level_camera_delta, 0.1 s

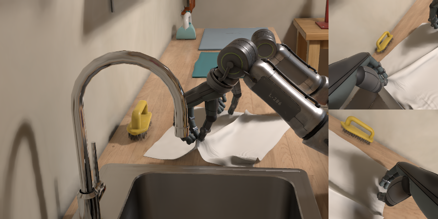R 176 509 1341, -1 100 0, -89 -1 46, 18, tips 18 37 148, 25 74 149, 5 73 149, -15 75 145, -33 76 130. L 69 456 1019, 0 100 0, 82 0 -58, 0, tips 19 -52 146, 25 -67 148, 5 -69 148, -15 -65 145, -33 -67 130. Camera 527, -2 35 94, 100 4 0

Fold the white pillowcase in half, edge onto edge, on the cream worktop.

R481501507500495500499t500501500i500500500m500499500r500499500l500500500 L500500500t500497499i500503499m500501500r500500500l500500500
